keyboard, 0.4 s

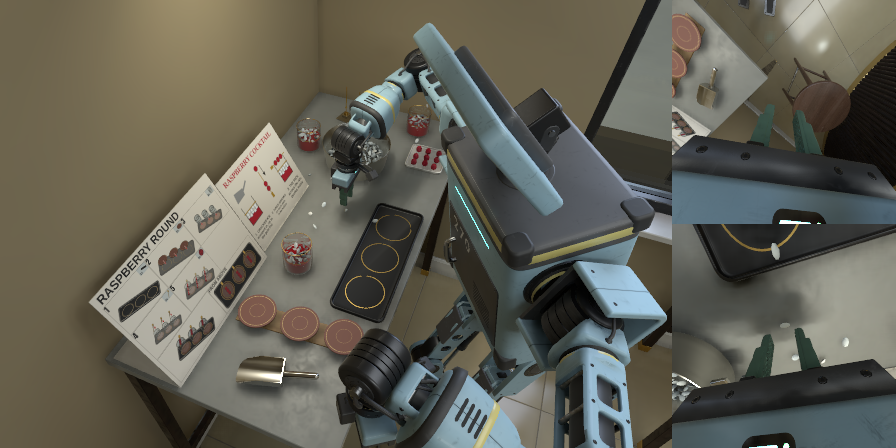R 43 1049 1075, 0 100 0, -40 0 -92, 31. L 54 787 294, 0 100 0, 21 0 -98, 27. Base. Camera 1970, 1 74 68, 100 -1 0

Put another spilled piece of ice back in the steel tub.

R> f32
